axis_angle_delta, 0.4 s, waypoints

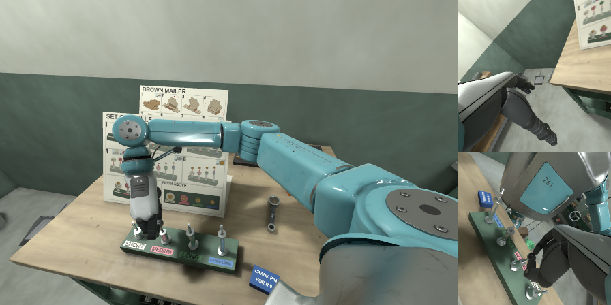R 436 -106 927, 0 0 -100, -83 56 0, 6, tips 18 32 107, 18 60 108, 6 45 63. L 516 236 1001, 0 0 -100, -100 0 0, 96, tips 15 12 123, 21 -106 124, 4 -106 125. Base. Head -46 36. Camera 158 -63 1307, 56 -58 -59, -72 -70 0

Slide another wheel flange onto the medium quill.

right position: 0.0 0.0 -1.1; rotation: -0.05 -0.41 -0.91 0.1; gripper: 0.0; thumb: 0.0 0.5 -0.3; index: 0.1 -0.8 -0.5; middle: 0.0 0.0 0.0
base: 0.0 0.0 0.0
head: 0.1 0.0
